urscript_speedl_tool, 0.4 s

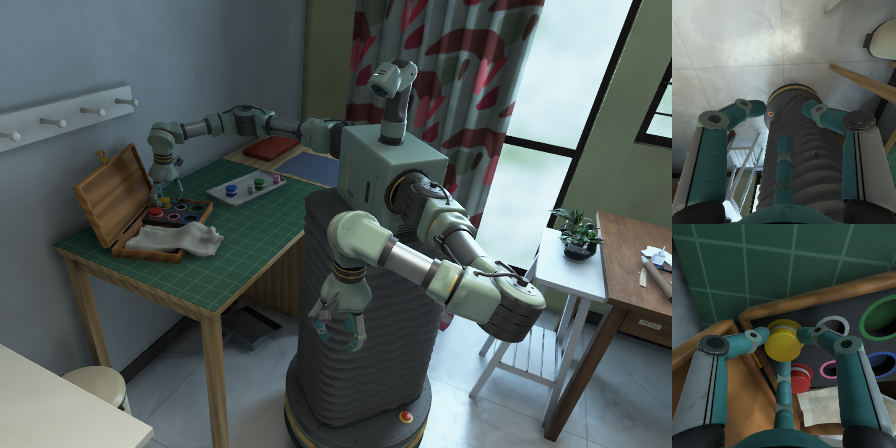R -535 776 1378, -9 100 1, 66 6 -75, 35, tips 0 -27 146, 22 12 146, -22 13 145. L 65 642 652, 0 100 0, -100 0 -5, 48, tips 0 32 146, 28 -16 147, -28 -16 147. Base. Camera 817, 4 51 86, 100 -8 0

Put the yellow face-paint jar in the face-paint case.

speedl(in_tool([0.000, 0.001, 0.001, 0.00, 0.00, 0.00]), a=5) # right
rq_move(218) # right
set_thumb([0.000, -0.005, 0.001]) # right
set_index([0.006, 0.004, 0.004]) # right
set_middle([-0.006, 0.003, 0.003]) # right
speedl(in_tool([0.000, 0.000, 0.000, 0.00, 0.00, 0.00]), a=5) # left
rq_move(168) # left
set_thumb([0.000, 0.000, 0.000]) # left
set_index([0.000, 0.000, 0.000]) # left
set_middle([0.000, 0.000, 0.000]) # left
set_base([0.000, 0.000, 0.000])
